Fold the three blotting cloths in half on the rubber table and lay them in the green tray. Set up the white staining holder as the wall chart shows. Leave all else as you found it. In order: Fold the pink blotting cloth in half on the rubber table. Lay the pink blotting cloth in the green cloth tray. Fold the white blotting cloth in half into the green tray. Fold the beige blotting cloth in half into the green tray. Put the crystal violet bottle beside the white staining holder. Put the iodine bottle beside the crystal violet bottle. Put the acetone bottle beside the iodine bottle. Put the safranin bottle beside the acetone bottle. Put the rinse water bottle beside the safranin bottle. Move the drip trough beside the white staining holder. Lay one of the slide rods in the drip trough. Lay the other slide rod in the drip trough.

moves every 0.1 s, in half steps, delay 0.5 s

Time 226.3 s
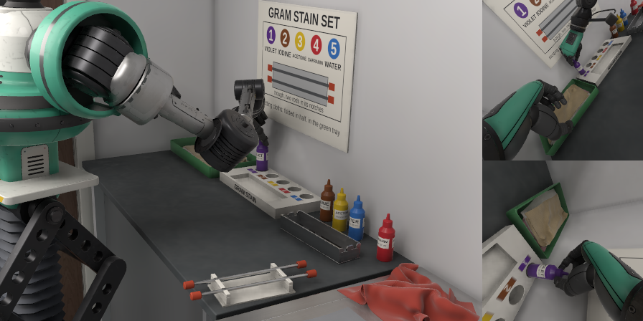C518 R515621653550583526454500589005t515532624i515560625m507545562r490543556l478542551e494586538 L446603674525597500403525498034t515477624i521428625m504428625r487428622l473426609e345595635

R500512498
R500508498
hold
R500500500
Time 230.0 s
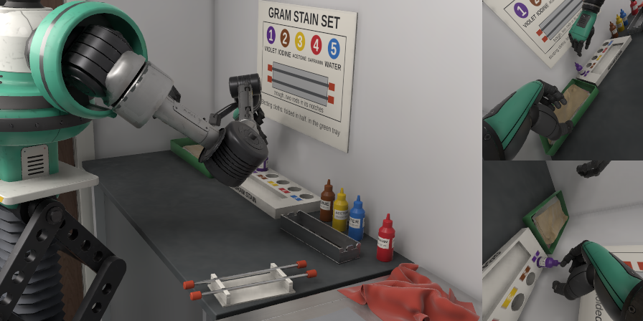C518 R515615634550582527454499589019t515523624i515571626m506543574r490541566l479539559e499587518 L446603674525597500403525498034t515477624i521428625m504428625r487428622l473426609e345595635

R547500408
R547500408498500500500
R546500410
R546502410
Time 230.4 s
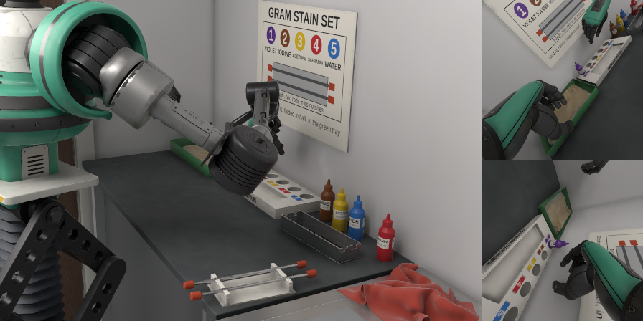C518 R524615615550582526454500589019t515523624i515571626m506543574r490541566l479539559e502583500 L446603674525597500403525498034t515477624i521428625m504428625r487428622l473426609e345595635

R543504423498500500500
R539508448
R534510467
R530512473
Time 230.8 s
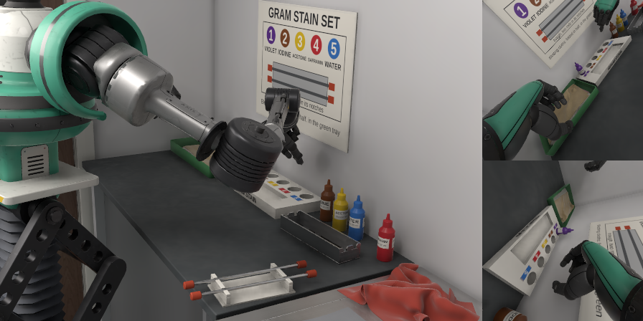C518 R533615598550582526454500589019t515523624i515571626m506543574r490541566l479539559e502577486 L446603674525597500403525498034t515477624i521428625m504428625r487428622l473426609e345595635

R523510478
R512504488
R503500495
hold
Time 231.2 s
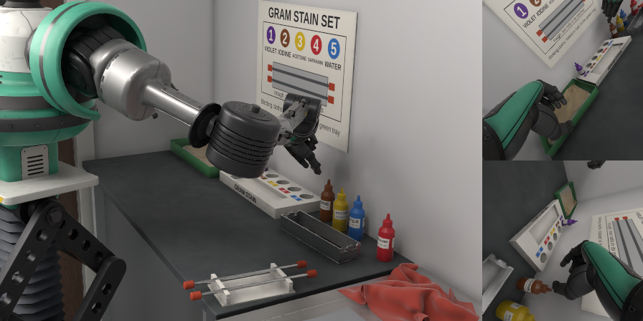C518 R542616584550583526453501589019t515523624i515571626m506543574r490541566l479539559e501566474 L446603673525597500403525498034t515477624i521428625m504428625r487428622l473426609e345595635

hold
hold
R507512503
R513524506
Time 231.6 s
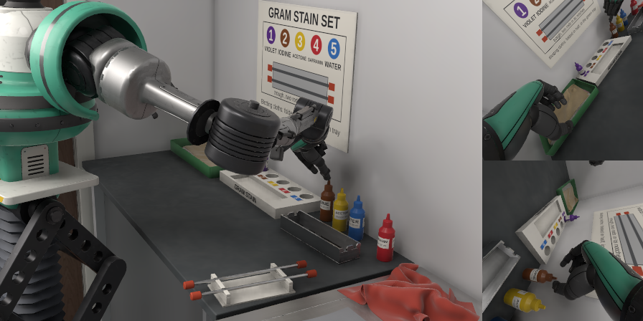C518 R545617581550583526454501589019t515523624i515571626m506543574r490541566l479539559e501565473 L446603674525597500403525498034t515477624i521428625m504428625r487428622l473426609e345595635

R517530506
R517528506
R515522506
R511516504
R509514505
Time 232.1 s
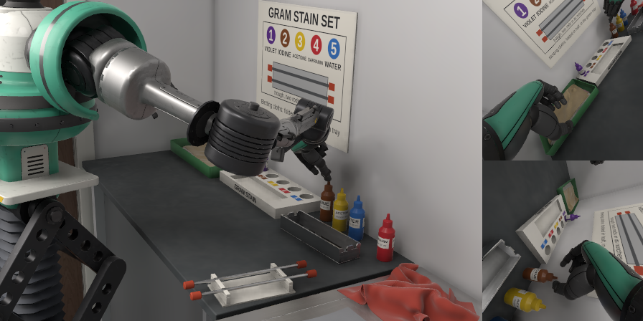C518 R546620581550583525454501589019t515523624i515571626m506543574r490541566l479539559e501567474 L446603674525597500403525498034t515477624i521428625m504428625r487428622l473426609e345595635

R507512503
R505508503
hold
hold
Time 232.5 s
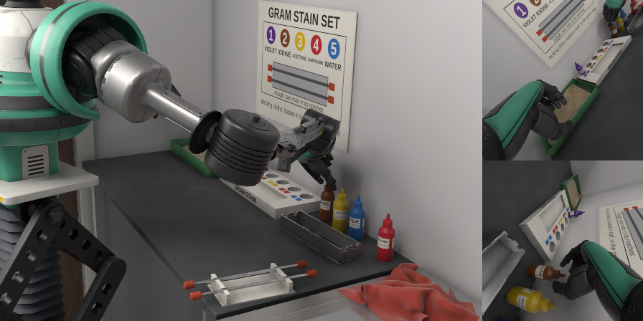C518 R549625583550583525453501588019t515523624i515571626m506543574r490541566l479539559e501571477 L446603674525597500403525498034t515477624i521428625m504428625r487428622l473426609e345595635

hold
Rt500505500i500494500
hold
Rt500505500i500493500
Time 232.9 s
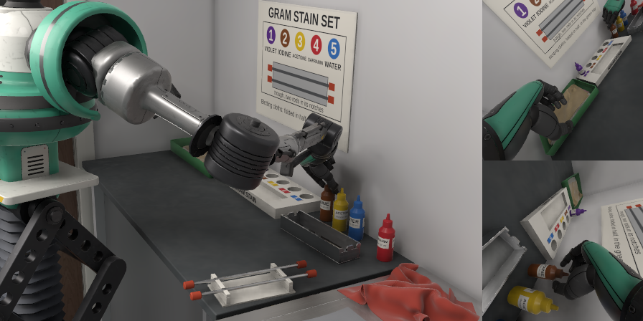C518 R550627583550583525454501589019t515523624i515571626m506543574r490541566l479539559e501573478 L446603674525597500403525498034t515477624i521428625m504428625r487428622l473426609e345595635

Rt500505500i500493500
Rt500504500i501493500
Rt500504500i501493500
Ri501495498
Rt501508498i501491497m500500498r500500498l500500499
Rt501514495i502487495m500500497r500500497l500500497
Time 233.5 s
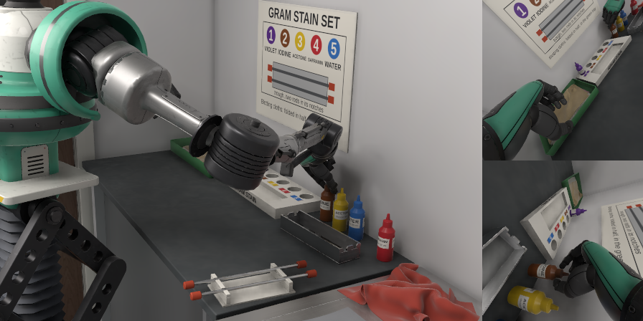C518 R550627583550583525454501589010t515529624i515564626m506543574r490541566l479539559e501573478 L446603674525597500403525498034t515477624i521428625m504428625r487428622l473426609e345595635

Rt502516495i502486495m500500497
Rt502516495i503485495m500500497r500500497l501501497
Rm500500497r500500497
Rm500500497l501501498
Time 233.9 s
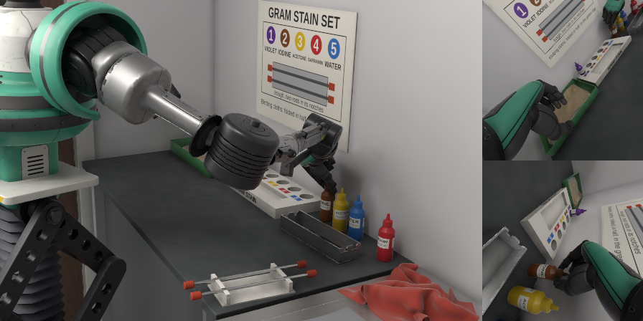C518 R550627583550583525454501589007t515530625i516560626m506544574r490541566l479539559e501573478 L446603674525597500403525498034t515477624i521428625m504428625r487428622l473426609e345595635

Rm500500497r500500497l500500498
hold
R500494498m500500497r500501497l500500498
R500488498
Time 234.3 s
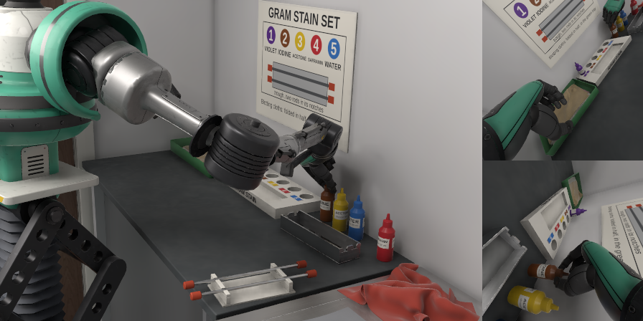C518 R550627583550583525454501589005t515531624i516559626m506544571r490541563l479540556e501573478 L446603674525597500403525498034t515477624i521428625m504428625r487428622l473426609e345595635

R498478500m500500497r500501498l500501498
R496470501
R496466501
R496464501m500501499r500501499l500501499
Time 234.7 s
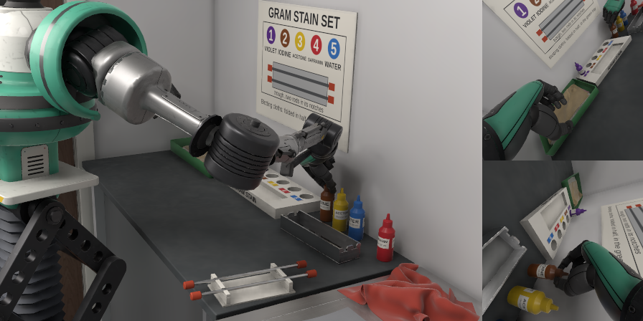C518 R550627583550583525454501589005t515531624i517559626m506544567r490541559l479540553e501573478 L446603674525597500403525498034t515477624i521428625m504428625r487428622l473426609e345595635

R487466508
R471468522
R460476542
R459486563
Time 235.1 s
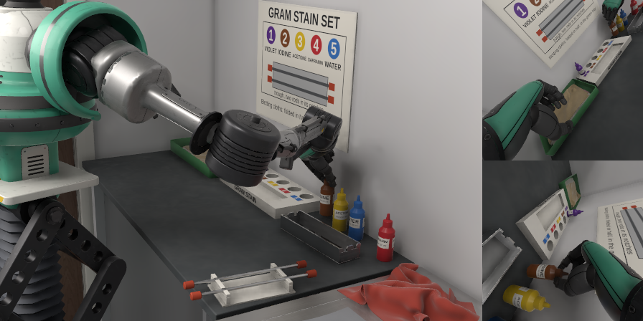C518 R550621583550583525454501589005t515531624i517559626m507544564r490542557l478541551e501570477 L446603674525597500403525498034t515477624i521428625m504428625r487428622l473426609e345595635

R460496574
R461500576
R461498576
R461496576
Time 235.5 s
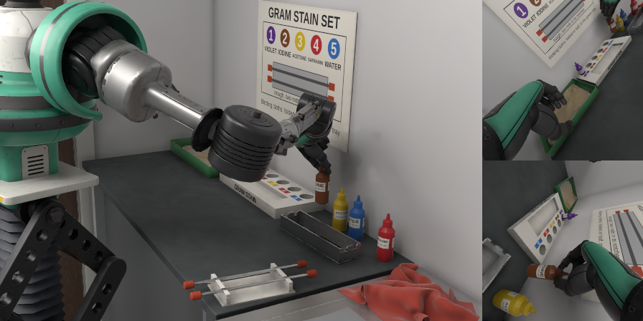C518 R545615587550583525454501589006t515531624i517559626m507545563r490542556l478542551e502570479 L446603673525597500403525498034t515477624i521428625m504428625r487428622l473426609e345595635

R461498576
R461498576500500498500
R461498576
R461498576
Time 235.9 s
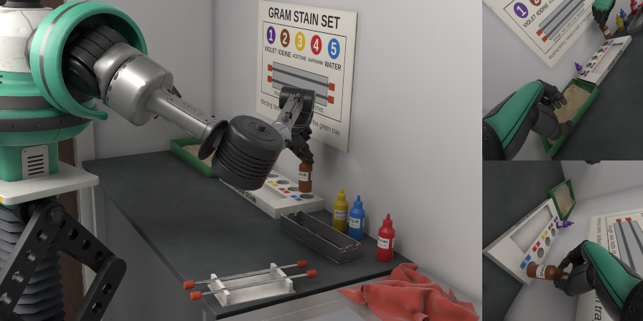C518 R537615603550583525454501589006t515532624i517559626m507545563r490542556l478542551e503578491 L446603674525597500403525498034t515477624i521428625m504428625r487428622l473426609e345595635

R461498576
R460498574
R469500565t503515496r500501499
R485504547
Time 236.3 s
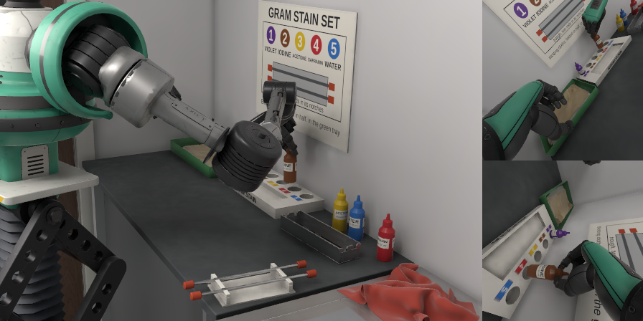C518 R530615617550583525454502589006t515532624i517559626m507545563r490542556l478542551e503582502 L446603674525597500403525498034t515477624i521428625m504428625r487428622l473426609e345595635

R495508533
R498508527
R499506520
R499502510
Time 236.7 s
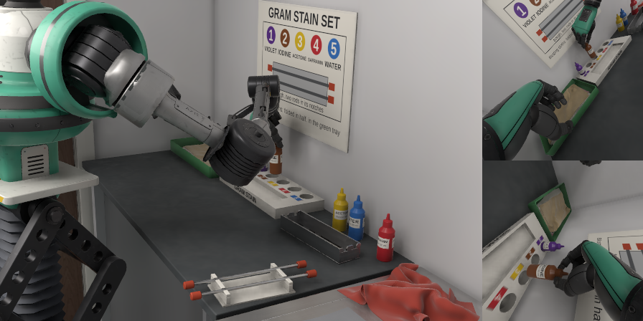C518 R521615635551583524454502589006t516532624i517559626m507545563r490543556l478542551e500585521 L446603674525597500403525498034t515477624i521428625m504428625r487428622l473426609e345595635

hold
hold
hold
R502506500
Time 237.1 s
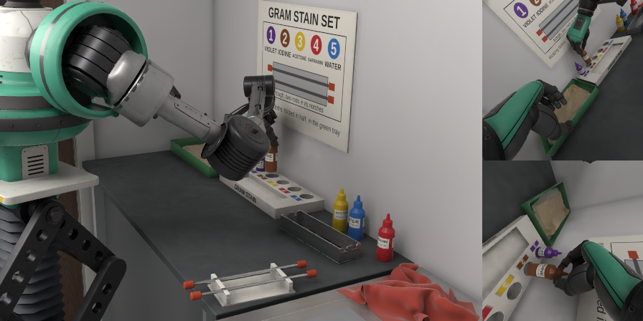C518 R521617641551583525454502589006t517532625i517560626m507545563r490543556l478542550e499585527 L446603674525597500403525498034t515477624i521428625m504428625r487428622l473426609e345595635

R504510501
R505514503
R505512503
R502512502
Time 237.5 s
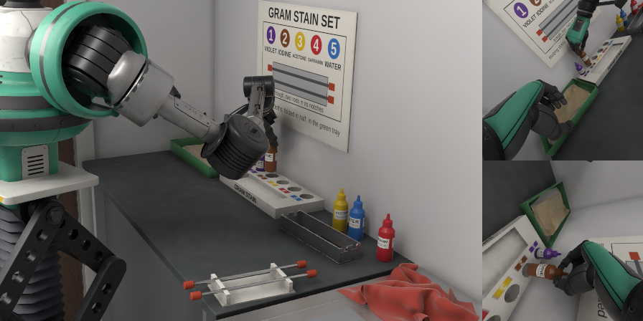C518 R520617641551583525454502589006t517532625i517560626m507545563r490543556l478542550e498585527 L446603674525597500403525498034t515477624i521428625m504428625r487428622l473426609e345595635

R500508500
R500508500
R500508500
R500512500
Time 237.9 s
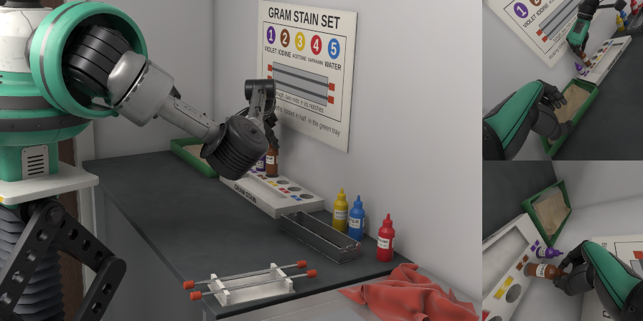C518 R521619642551583525454502589006t517532625i517560626m507545563r490543556l478542550e498586527 L446603674525597500403525498034t515477624i521428625m504428625r487428622l473426609e345595635

R500514500
R500516498
R500516498
R500512500
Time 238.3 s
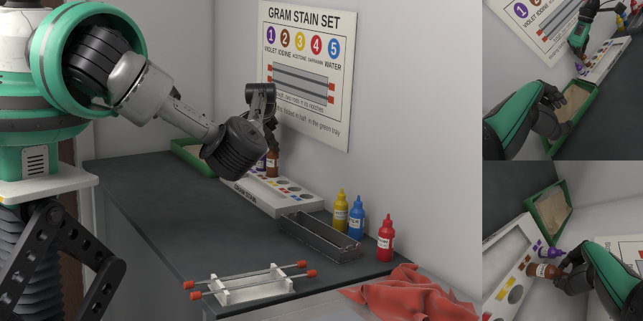C518 R522621642551583525454502589006t517532625i517560626m507545563r490543556l478542550e497587528 L446603674525597500403525498034t515477624i521428625m504428625r487428622l473426609e345595635

R500508500
hold
hold
hold
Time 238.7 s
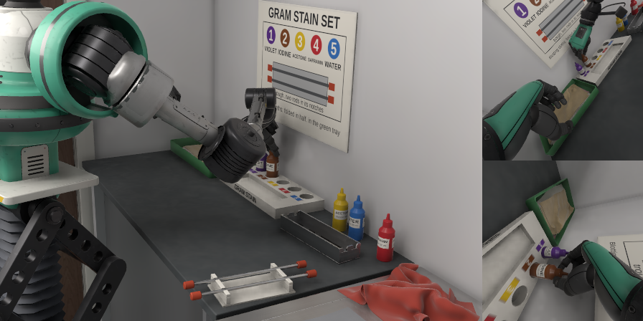C518 R522625641551583525454502589006t517532625i517560626m507545563r490543556l478542550e497587527 L446603674525597500403525498034t515477624i521428625m504428625r487428622l473426609e345595635

Rt500508498i500492498
Rt500501500i500499500
Rt500499500i500501500
Rt501498500i501501500
R500500500t500498500i500502500
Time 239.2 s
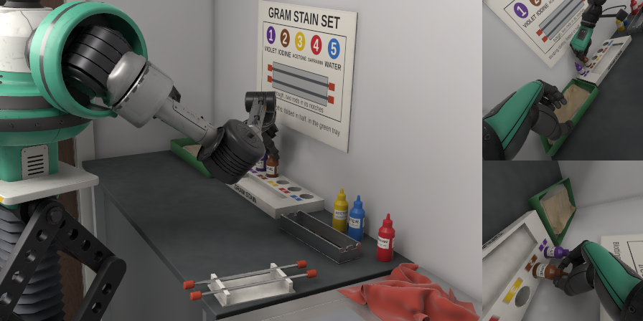C518 R522626641551583525454502589006t517532625i517560626m507545563r490543556l478542550e497588527 L446603674525597500403525498034t515477624i521428625m504428625r487428622l473426609e345595635

Rt500498500i500502500
Rt499493499i499509499m500498503r500498504l500498503
Rt499494499m500498505l500499503
Rt499496500m500498507r500498507l501498506
Ri499502500m500500506l501499503
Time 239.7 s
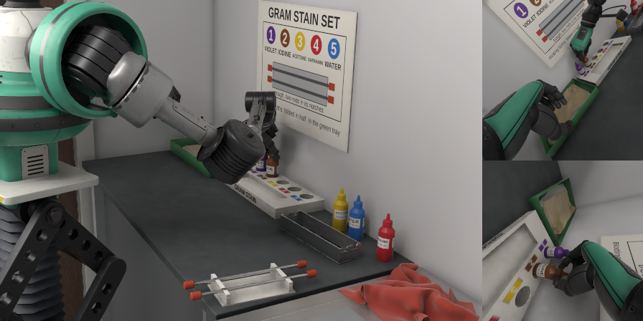C518 R521626641551583525454502589009t517529625i517562626m507545563r490543556l478542550e497588527 L446603674525597500403525498034t515477624i521428625m504428625r487428622l473426609e345595635

Ri499500500m500501506
Rr500500502l500500502
Rr500500502
Rr500500502
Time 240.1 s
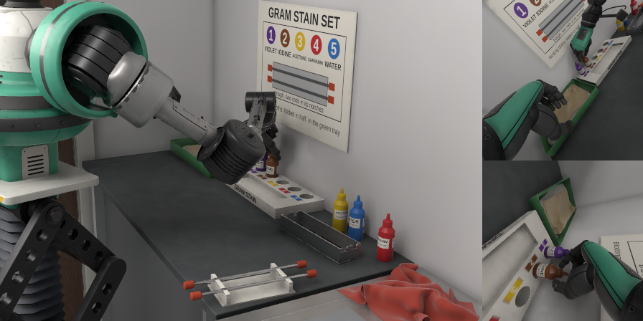C518 R522626641551583525454502589018t516523624i516570625m507543567r490541559l478541553e497588527 L446603674525597500403525498034t515477624i521428625m504428625r487428622l473426609e345595635

Rr500500502l500500502
R496492499
R487478494
R476462487
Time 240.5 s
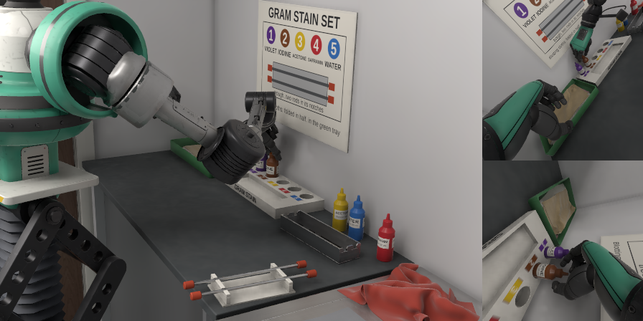C518 R522626641551583525454502589019t515523625i515571625m507543574r490541564l478540557e497588527 L446603674525597500403525498034t515477624i521428625m504428625r487428622l473426609e345595635

R469452484
R476456471
R493470451
R512486428
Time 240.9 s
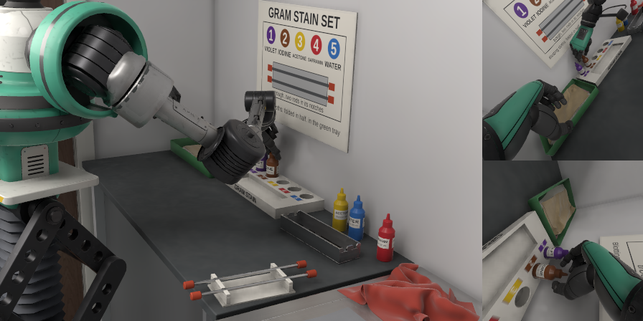C518 R521625641551583525454502589019t515523625i515571625m507543574r490541566l478539559e497588527 L446603674525597500403525498034t515477624i521428625m504428625r487428622l473426609e345595635

R530496413
R541500405
R545502405
R545502405
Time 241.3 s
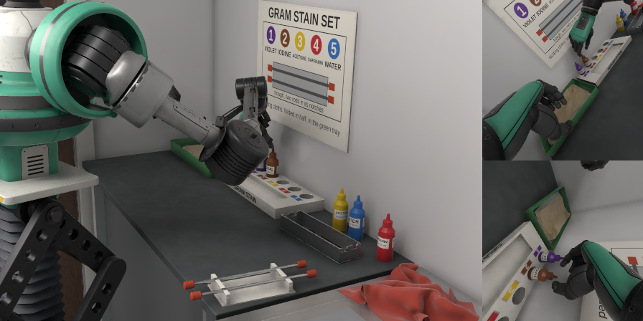C518 R516616637551582525454502589019t515523625i515571625m507543574r490541566l478540559e498587524 L446603674525597500403525498034t515477624i521428625m504428625r487428622l473426609e345595635

R545502405
R545502405
R545502405
R545500405500500502500
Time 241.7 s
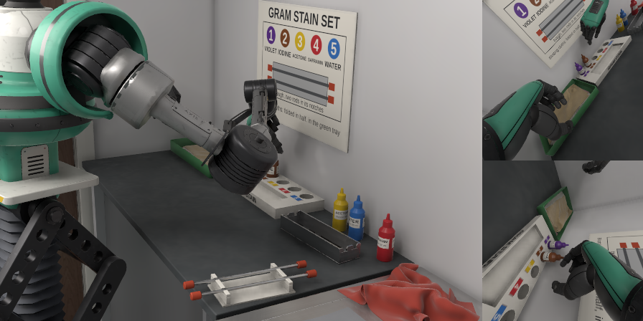C518 R523615617551582525454501589019t515523625i515571625m507543574r490541566l478540559e502584502 L446603673525597500403525498034t515477624i521428625m504428625r487428622l473426609e345595635

R543500407
R543502407
R543502407
R543504419
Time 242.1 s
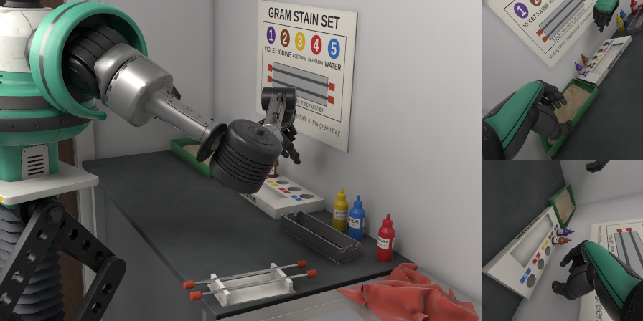C518 R532615597551582525454501589019t515523625i515571625m507543574r490541566l478540559e502575483 L446603674525597500403525498034t515477624i521428625m504428625r487428622l473426609e345595635

R537508446
R532512467
R530512473
R525508478
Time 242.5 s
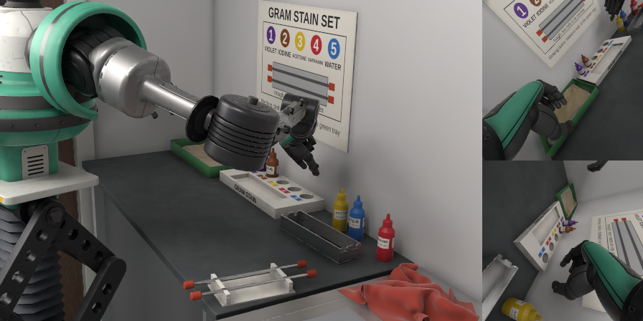C518 R541615577550583526453501589019t515523625i515571625m507543574r490541566l478540559e500558468 L446603674525597500403525498034t515477624i521428625m504428625r487428622l473426609e345595635

R512504488
hold
hold
R507512503
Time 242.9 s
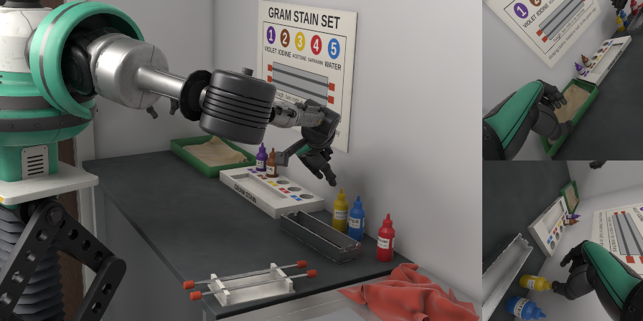C518 R547617569550583526453501588019t515523625i515571625m507543574r490541566l478540559e499552466 L446603674525597500403525498034t515477624i521428625m504428625r487428622l473426609e345595635

R513522506
R517528508
R517526508
R513522506e504524514
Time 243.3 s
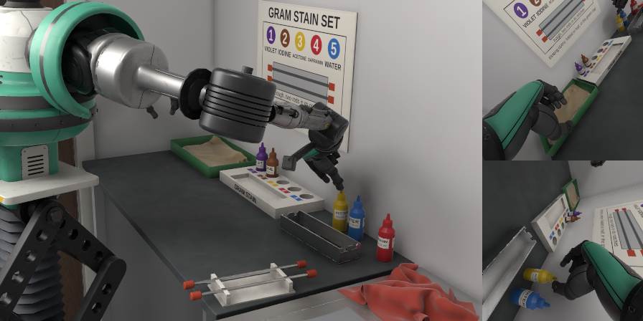C518 R550618567550583526453501588019t515523625i515571625m507543574r490541566l478540559e499552465 L446603674525597500403525498034t515477624i521428625m504428625r487428622l473426609e345595635

R509516505
R509512505
R509512505
R505508503
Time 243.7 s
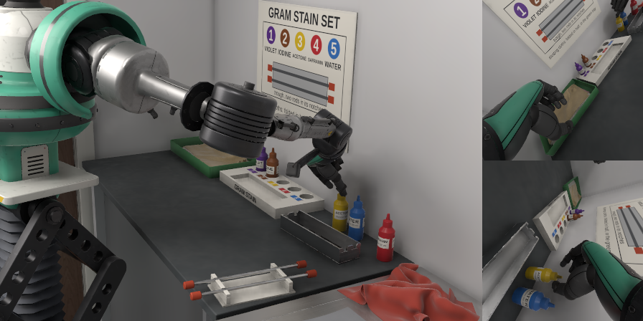C518 R553622568550583526453501588019t515523625i515571625m507543574r490541566l478540559e499557467 L446603674525597500403525498034t515477624i521428625m504428625r487428622l473426609e345595635

hold
hold
Rt500504500i500497500
Rt500506500i500495500
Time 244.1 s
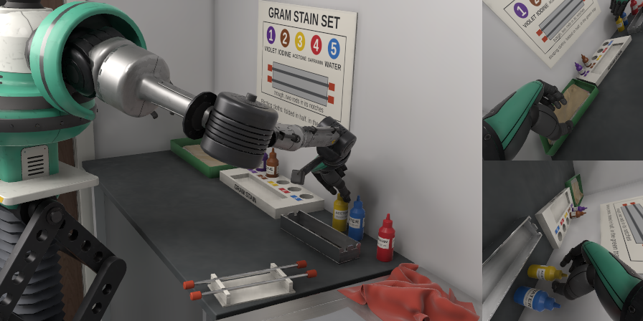C518 R555626569550583526453501588019t515523625i515571625m507543574r490541566l478540559e500562469 L446603674525597500403525498034t515477624i521428625m504428625r487428622l473426609e345595635

Ri500495500
Rt499505500i500495500
Rt499505500i500495500
Rt500505500i501495500
Rt500505500i500494500
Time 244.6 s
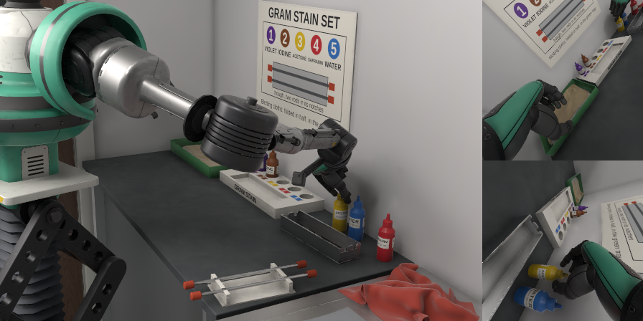C518 R555627569550583526453501588017t515525625i515569625m507543574r490541566l478540559e500563470 L446603674525597500403525498034t515477624i521428625m504428625r487428622l473426609e345595635

Rt500503499i500496499
Rt501509497i501491497m500500498r500500498l501500499
Rt501514495i502487495m500500497r500500497l501500497
Rt501515495i502487495m500500497
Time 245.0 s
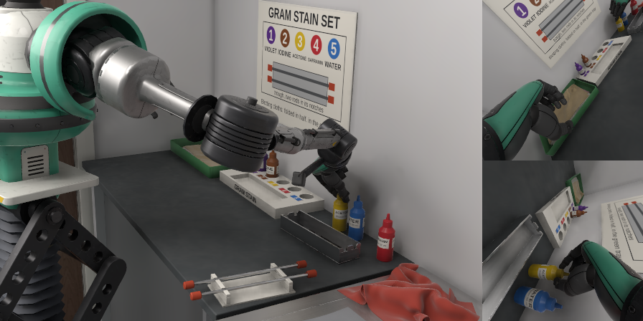C518 R555627569550583526453501588007t515531625i515563626m507544574r490541566l478540559e500563470 L446603674525597500403525498034t515477624i521428625m504428625r487428622l473426609e345595635

Rt501516495i502486495m500500497r500500497l501500497
Rm500500497r500500497
Rt502515495m500500497l500500498
Rm500500497r500500497l500500498
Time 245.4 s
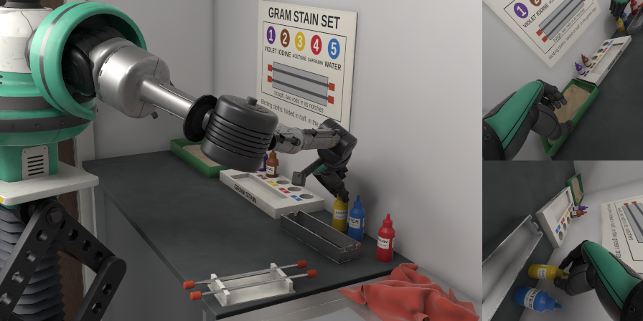C518 R555627569550583526453501588005t515532625i515561625m507544573r490541565l479540559e500563470 L446603674525597500403525498034t515477624i521428625m504428625r487428622l473426609e345595635

R500498500
R500492500m500500497r500500497l500501498
R500482500
R498474500m500500497r499501498l500501498
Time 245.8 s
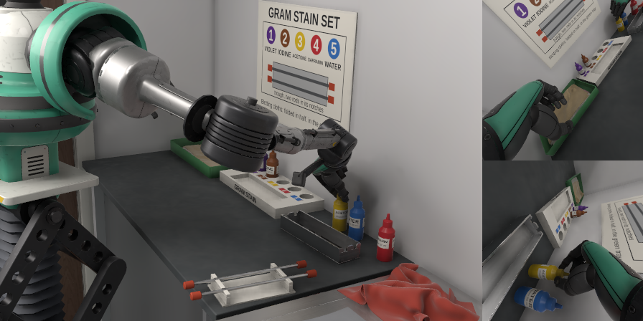C518 R555627569550583526453501588005t515533624i515561625m507544569r491540561l479540555e500563470 L446603674525597500403525498034t515477624i521428625m504428625r487428622l473426609e345595635

R496468499
R496464499
R492464503m500501499r500501499l500501499
R480468515
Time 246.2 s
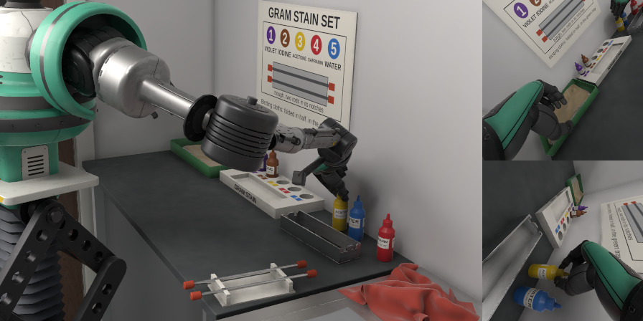C518 R555625569550583526453501588005t515533624i515561625m507544565r491540558l479540553e500562470 L446603674525597500403525498034t515477624i521428625m504428625r487428622l473426609e345595635

R464472531
R459482552r500502499
R462492570
R463496580
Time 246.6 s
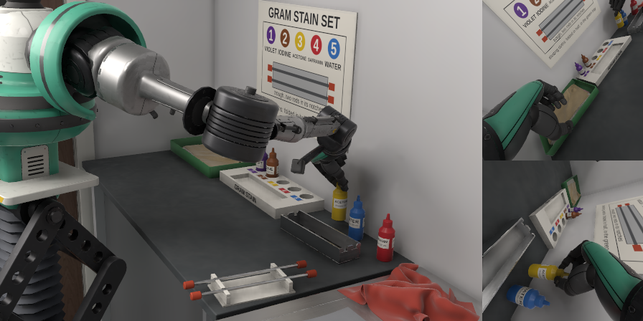C518 R554619569550583525454501589005t515533624i515561625m507544564r490541557l478541551e500559469 L446603674525597500403525498034t515477624i521428625m504428625r487428622l473426609e345595635

R463498580
R463498580
R461498578
R461498578
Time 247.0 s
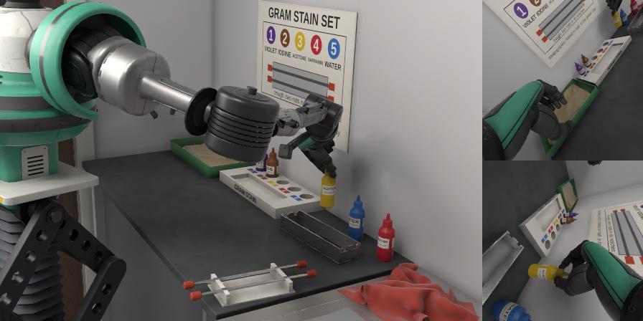C518 R548615577550583525454501589005t515533624i515561625m507545563r490543556l478542551e501559470 L446603673525597500403525498034t515477624i521428625m504428625r487428622l473426609e345595635

R463498578
R463498578
R463498578500500498500
R463498578
